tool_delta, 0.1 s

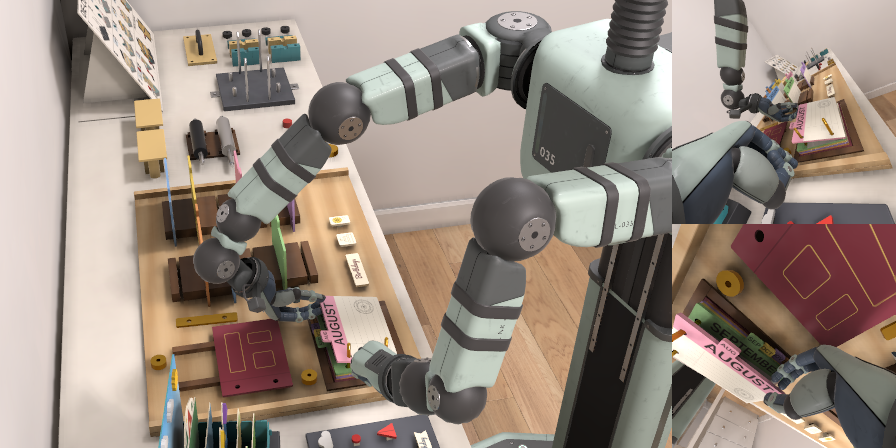R -27 1022 1131, 96 17 21, -21 96 19, 13, tips 13 27 105, 19 52 106, 5 53 106, -8 34 55. L 70 986 930, 5 92 38, 68 25 -69, 0, tips 18 -37 68, 14 -41 105, 5 -36 63, -8 -34 56. Base. Camera 1087, 0 60 80, 100 -1 0

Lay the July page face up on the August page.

R476495488483504499502t500498500i500502500m500500500r500500500 L500500500t501500500i499500500m500500500r500500499 B500500500
